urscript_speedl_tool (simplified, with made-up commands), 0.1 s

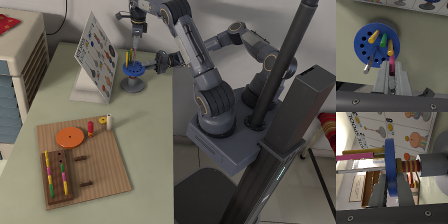R 19 991 1353, -87 0 -50, 0 100 0, 14. L -32 878 1362, -1 100 0, -6 0 100, 8. Base. Camera 1100, 10 69 72, 99 -14 0

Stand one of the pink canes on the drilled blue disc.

right: speedl(in_tool([0.000, 0.000, 0.000, 0.00, 0.00, 0.00]), a=5)
right: rq_move(255)
left: speedl(in_tool([-0.002, -0.002, 0.034, 0.04, -0.03, 0.00]), a=5)
left: rq_move(255)
set_base([0.000, 0.000, 0.00])
